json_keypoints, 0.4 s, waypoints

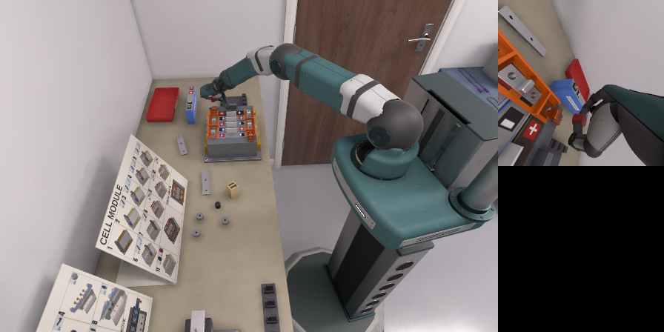R 377 -727 132, -27 -50 -82, 88 -47 0, 7, tips 18 31 107, 19 61 108, 6 45 63. Base. Camera 495 424 936, -16 -65 -74, -97 25 -1
{"arm": {"points": [409.5, -667.0, 230.4, 365.4, -720.6, 131.6, 389.0, -733.3, 131.7], "thumb": [17.7, 30.7, 106.8], "index": [18.7, 60.6, 108.2], "middle": [6.2, 44.6, 62.6]}, "base": [0.0, 0.0, 0.000]}

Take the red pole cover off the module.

{"arm": {"points": [415.2, -643.4, 234.2, 375.1, -699.3, 135.3, 392.9, -708.5, 135.3], "thumb": [17.7, 33.7, 103.8], "index": [19.7, 53.6, 104.2], "middle": [6.2, 44.1, 63.0]}, "base": [0.0, 0.0, -0.001]}
